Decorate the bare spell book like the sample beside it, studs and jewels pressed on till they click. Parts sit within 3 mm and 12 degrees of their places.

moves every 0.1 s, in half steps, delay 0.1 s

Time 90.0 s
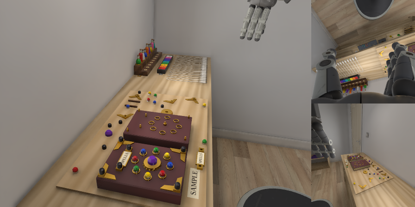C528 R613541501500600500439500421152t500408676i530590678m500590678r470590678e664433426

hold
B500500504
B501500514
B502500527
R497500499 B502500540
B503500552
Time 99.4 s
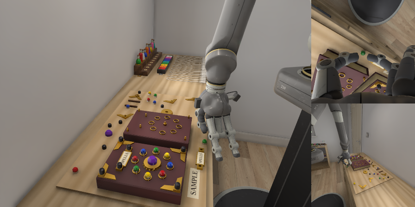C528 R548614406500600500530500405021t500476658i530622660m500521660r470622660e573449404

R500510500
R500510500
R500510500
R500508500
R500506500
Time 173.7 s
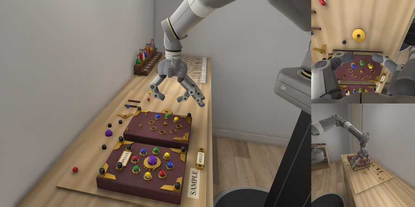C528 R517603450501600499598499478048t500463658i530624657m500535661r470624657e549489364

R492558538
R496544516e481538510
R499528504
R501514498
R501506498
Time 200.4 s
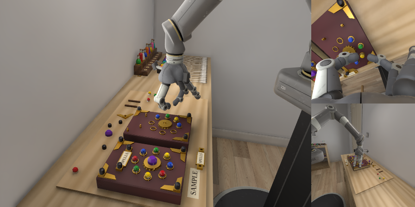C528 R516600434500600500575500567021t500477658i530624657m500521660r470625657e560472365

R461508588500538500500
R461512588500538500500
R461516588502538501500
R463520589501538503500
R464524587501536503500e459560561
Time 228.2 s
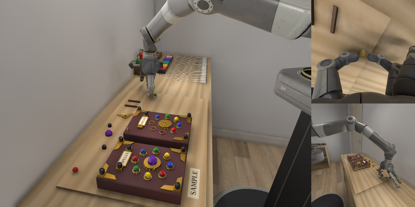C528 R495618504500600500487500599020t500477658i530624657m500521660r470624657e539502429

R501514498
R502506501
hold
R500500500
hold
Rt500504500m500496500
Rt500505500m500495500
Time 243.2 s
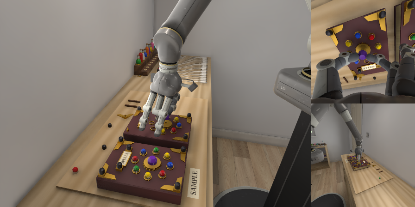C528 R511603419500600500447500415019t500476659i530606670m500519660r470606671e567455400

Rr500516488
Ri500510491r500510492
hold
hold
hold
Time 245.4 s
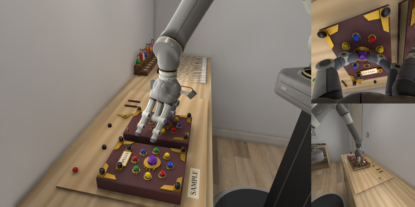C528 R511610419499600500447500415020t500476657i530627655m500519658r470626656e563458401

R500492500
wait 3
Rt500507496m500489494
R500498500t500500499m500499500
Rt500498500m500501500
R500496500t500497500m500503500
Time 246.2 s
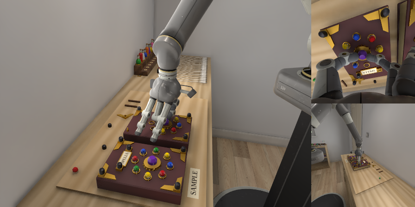C528 R511609419500600500447500415019t500476659i530626656m500518660r470626656e563458401

R499488502t500496500m500504500
R493478506t500498500i500499500m500504500
R476468518500502500500t500500499i500499501r500499501
R453464533500504500500t500501500e495504502
R429474549500504500500i500502498
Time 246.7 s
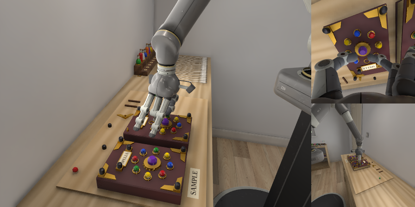C528 R510605419500600500446500416026t500473658i530624657m500522660r470626656e565456401

R413490558500504500500t500501500i500501499
R406506564500506500500t500501500
R405518566500506500500i500502498
R412530560500504500500i500502498
R423540553500504500500
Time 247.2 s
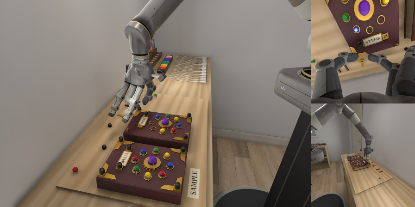C528 R485602436500600500442500418025t500474658i530623658m500523660r470625657e553468407

R441546541
R459544527501502503500
R477534515
R491524505
R499512502
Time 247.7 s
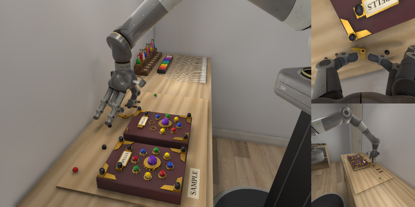C528 R470613446501600500440501420025t500474658i530623659m500523660r470625657e543485414

R500504500
hold
hold
R500506500499500502500i500502498m500499500
R500514500t500501500i500503497
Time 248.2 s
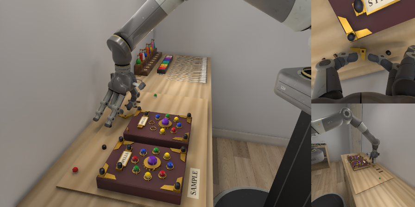C528 R470615446500600500440500420025t500474658i530623659m500523660r470625657e542486414

R502524501
R500528500
R500524500
R500514500
R499504502
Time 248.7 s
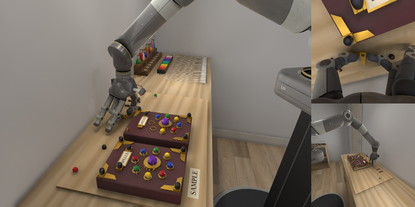C528 R470621446500600500440500420024t500475658i530622659m500522660r470625657e541489415

hold
R500500500
hold
Rt500504500i500502498m500496500
Rt500505500m500495500
Rm500495500
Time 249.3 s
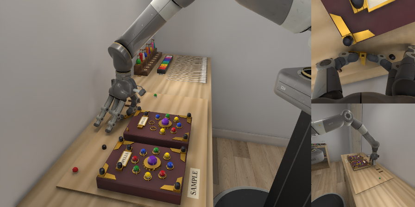C528 R470621446500600500440500420020t500477658i530622660m500520660r470625657e541490416

Rt500504500i500503497m500495500
Rt500503500m500495500
Rt500503500m500495500
Rt500499499m500499499
Rt500502498i500502498m500495497r500498502
R500500500i500500499r500496504
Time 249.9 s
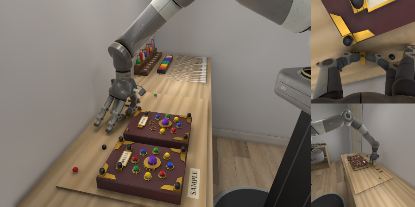C528 R470621446499600500440500420011t500481659i530621660m500515661r470625657e541490416

R500490500t500503498i500499500m500495498r500495504
R501474498500502500500t500504498i500499500r500495504
R503452493500506500500i500501499m500494497r500496504e511472483
R504438484500512500500t500505498i500502499m500493497r500493505
R505430470500524500500i500502499m500492496
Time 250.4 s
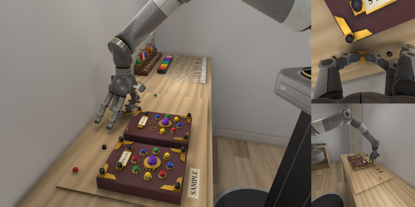C528 R470617446499600500439499421010t500480658i530614666m500514660r470619661e542486414

R508432458501538498500t500506497i500501499m500491496r500497502
R510444448499546497500
R511460440498550499500t500507496i500498501m500489495r500504497
R510476437500552500500
R510486437501554498500t500509496i500501499m500488494r500502498
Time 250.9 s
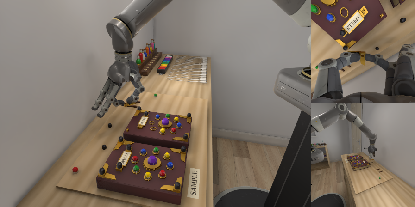C528 R473600434499600500415499448010t500480658i530611668m500514660r470610669e548474402

R512496436501554498500t500509495i500502499m500487493r500502499
R512504438501554498500t500510495m500486492r500501499
R510510442500552500500i500502499m500485492e505506444
R509516445498546499500i500499500m500485491r500501499e503510448
R509520456498536499500e501510460
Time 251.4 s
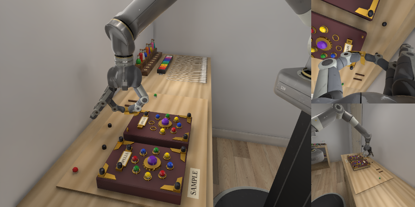C528 R476599417500600500400500497010t500481659i530610669m500514661r470606671e551473387

R506522468500528500500e499512470
R504520480500518500500e498510482
R503514488500510500500e497508492
R501508496
hold
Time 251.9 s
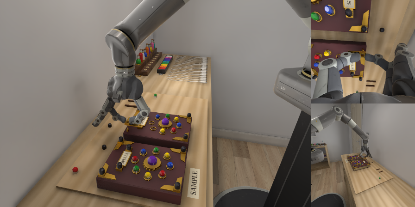C528 R477604408500600500402500522010t500481659i530603674m500514661r470604673e551476379

R500502500
R500502500
R500502500
R500502500
hold
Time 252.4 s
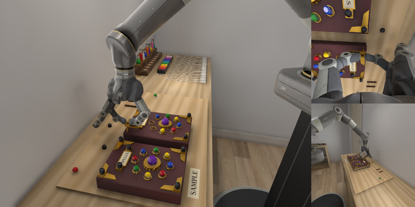C528 R477605408500600500402500521010t500481659i530602674m500514661r470604673e551476379

hold
hold
R498504499
R496508499
R498514499
R500518500
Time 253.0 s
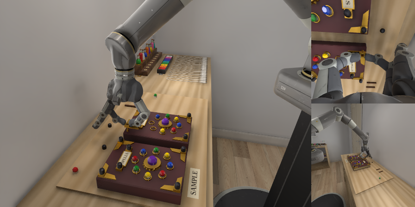C528 R477606408500600500402500521010t500481659i530602674m500514661r470604673e550477379

R500518500
R500516500
R500514500
R500510500
R500506500
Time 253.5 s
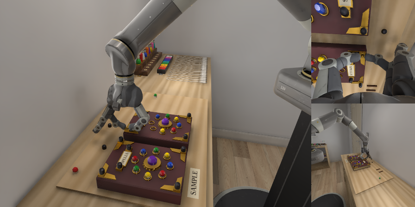C528 R477611408500600500402500521010t500481659i530602674m500514661r470604673e548480379

hold
hold
R500500500t500505497i500503498m500492496r500502499
Rt500501500i500501500m500499500r500501500
R500498500t500498500m500501500
R500496500t500497500i500501499m500503500
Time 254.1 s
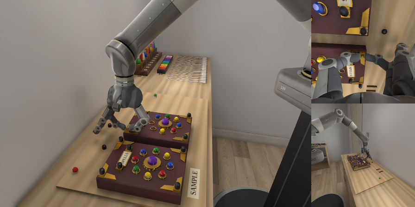C528 R477611408500600500402500521010t500481659i530602674m500514661r470604673e548480379

R499486502t500495500m500505500r500499501
R496474505500498500500t500497500i500510493m500506500r500509494
R489468513500482500500i500515490r500513491
R484468519500464500500t500500499i500515490r500510493
R478474524500448500500i500512490r500509493
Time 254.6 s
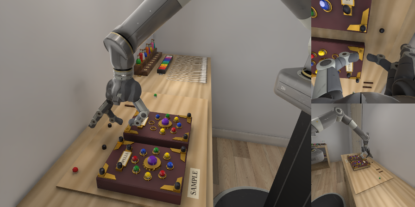C528 R476606409500600500401500516019t500477659i530610669m500520661r470610669e549477381

R477482525501436498500i500507494r500507494
R477490525501432498500r500508493
R477496525500432500500i500508493r500507494
R477498525500432500500i500505496
R478500524500430500500i500505496
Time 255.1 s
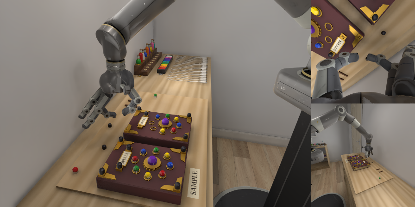C528 R469602417500600500412500452020t500477658i530621661m500521661r470624658e547477392

R475502525500430500500i500503497e489514534
R474506528499434502500e486520535
R467514534499444502500i500502498
R462524541500456500500i500503497
R467540534500476500500
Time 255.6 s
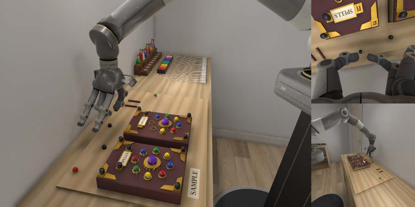C528 R461604425500600500455500411020t500477658i530622659m500521661r470625657e543482403

R479554522
R489546511i500504496
R496528505
R500512500
R501506498
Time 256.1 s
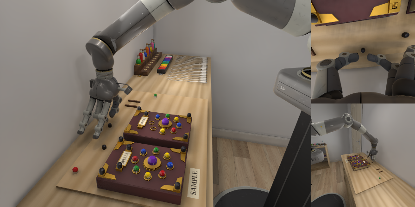C528 R457614430500600500461500408020t500477658i530622659m500521661r470625657e538494408

R501502498500498500500
hold
hold
R502506501
R502514501
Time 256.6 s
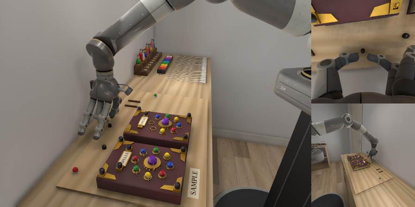C528 R457615429500600500462500407020t500477658i530622659m500521661r470625657e538494408

R502524501
R500528500
R500522500
R500514500
R500506500
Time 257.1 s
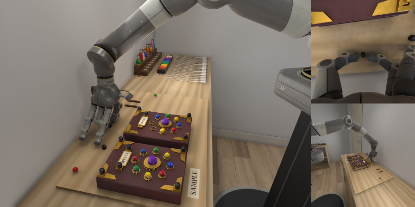C528 R457621429500600500462500408020t500477658i530622659m500521661r470625657e537497408

hold
hold
Rt500504500i500503497m500495499
Rt500505500m500494499
hold
Rt500504500i500503497m500495500
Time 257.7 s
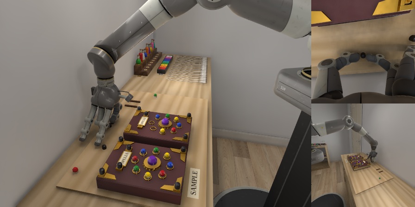C528 R457621429500600500462500408015t500479658i530622660m500517660r470625657e537498408

Rt500503500m500495500
Rt500503500m500495500
Rt500502498i500503497m500495497
Rt500509493i500501499m500484489r500496503
Rt500516489i500497502m500473480r500493506
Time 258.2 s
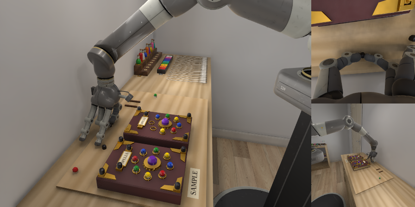C528 R457621429500600500462500408007t500482658i530621661m500513661r470625657e537498408

Rt500519487i500494505m500471477r500493506
R500498500499502502500t500521487i500493505m500469477r500492506
R501486498i500495504r500492506
R503470497500502500500i500495503r500492506
R511448489500508500500i500495504r500492505
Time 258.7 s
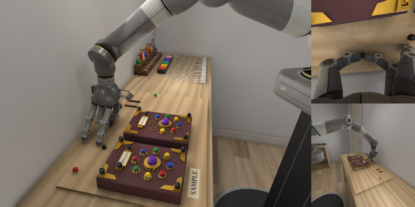C528 R457619429499600500461499408007t500483658i530611668m500513660r470613666e537496409

R521430478500514500500m500468476r500492505
R537426461500526500500i500495503r500493504
R549436446501538498500i500498501r500492504
R557454438501542498500e539438438
R557474438501542498500i500498501r500494503
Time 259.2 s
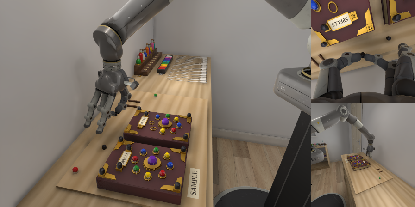C528 R466602419499600500440499420007t500483658i530605672m500513661r470602673e545479401

R551496447501538498500i500497502r500494503
R540510460501530498500
R523516475499518497500
R510516487498508499500
R504512495i500501499
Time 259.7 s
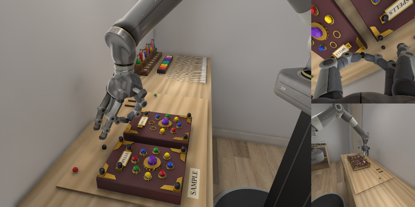C528 R477602408499600501421500439007t500483658i530603673m500513661r470595676e552471389

hold
hold
R500500500i500498501
hold
hold
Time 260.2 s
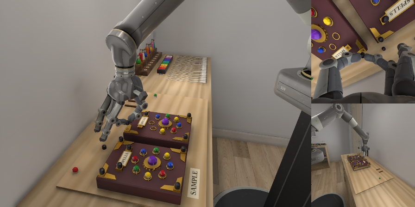C528 R477604408499600500421500439007t500483659i530603673m500513661r470595676e552472389

R500506500i500497501
R500510500
R500514500
R500514500i500497501
R500516500i500496502
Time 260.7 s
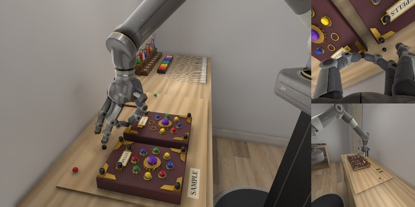C528 R477606408500600500421500439007t500483659i530599675m500513661r470595676e551473389

R500518500
R500520500
R500522500
R500524500
R499526502
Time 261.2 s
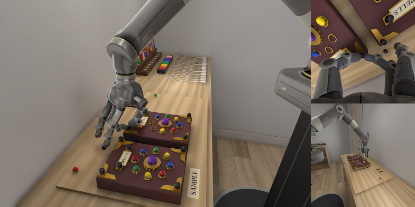C528 R477609408499600500421499439007t500483658i530595676m500513660r470595676e549475389

hold
R499524502
R500510500
R500498500
R499496502
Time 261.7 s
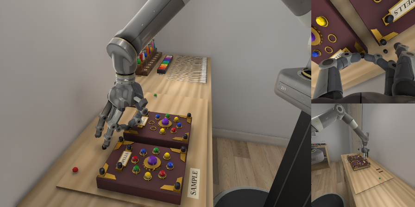C528 R477609408499600500421500439007t500482658i530595676m500513660r470595676e549475389

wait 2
R499500502t500516490m500475483
Rt500506497m500491495
Rt500499500m500501500
R499498502t500498500m500502500
R500488500t500496500m500504500
R497476497501498498500t500495500m500505500
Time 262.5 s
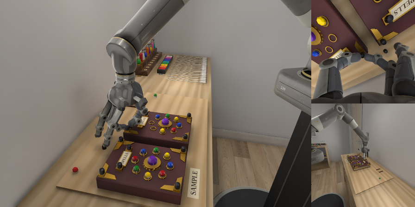C528 R477609408499600500421500439008t500482658i530595676m500513661r470595676e550474390

R486462482501494498500t500495500i500514492m500507500r500514492
R472452467500488500500i500522487r500519489
R456460448500480500500i500523486r500520488
R442476434500474500500i500516489m500501499r500517488
R433496424500472500500i500510492r500512491
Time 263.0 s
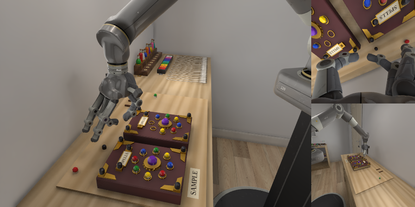C528 R471599401500600500427500432020t500477658i530614666m500521661r470612667e551473388

R432508422500472500500r500508493
R434522422500470500500e463572473
R434530427500472500500i500502498r500502498
R440540433499474502500
R446544440497476501500
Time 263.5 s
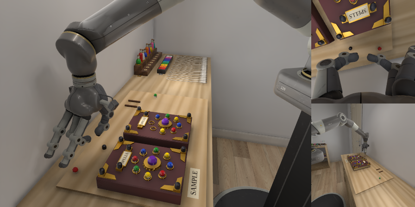C528 R455601382501600501446501416021t500476658i530624658m500521660r470623658e542491381

R458546453499482502500
R469544469499488502500
R484532481
R494522493499498502500
R496512499
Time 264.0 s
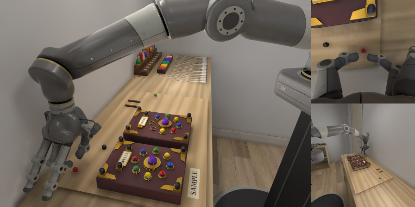C528 R443613369501600500461501408021t500476658i530625657m500521660r470625657e535512379

hold
R500500500499500502500
hold
hold
hold
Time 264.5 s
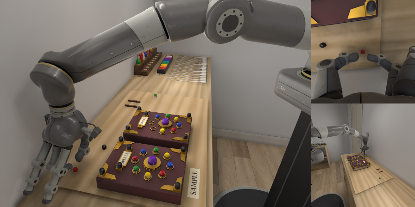C528 R443615368500600500462500408021t500476658i530625657m500521660r470625657e535512379

R499506502
R499512502
R500522500
R500526500
R502522501
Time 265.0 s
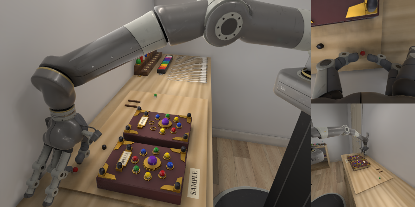C528 R443618368500600500462500408021t500476658i530625657m500521660r470625657e535514379

R502512501
R500506500
hold
hold
hold
